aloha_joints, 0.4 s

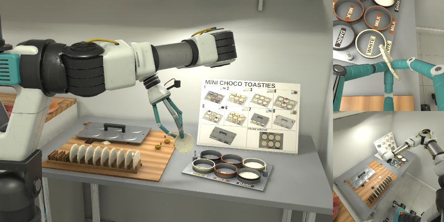R joints 102 58 -116 121 83 -106 -84, 441 -412 904, -23 -51 -83, -84 53 -9, 2, tips 0 -5 199, 9 6 200, -5 3 199. Torso joints 343. Base. Camera -795 -474 1421, 94 9 -32, 10 -100 1
[1.780, 1.018, -2.016, 2.110, 1.447, -1.857, -1.469, 0.01, 0.000, -0.005, 0.199, 0.009, 0.006, 0.200, -0.005, 0.003, 0.199, 0.343, 0.000, 0.000, 0.000]

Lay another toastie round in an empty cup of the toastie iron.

[1.752, 1.053, -2.183, 1.976, 1.240, -1.881, -2.161, 0.00, 0.000, 0.000, 0.198, 0.000, -0.001, 0.196, 0.002, 0.002, 0.196, 0.342, 0.000, 0.000, 0.000]
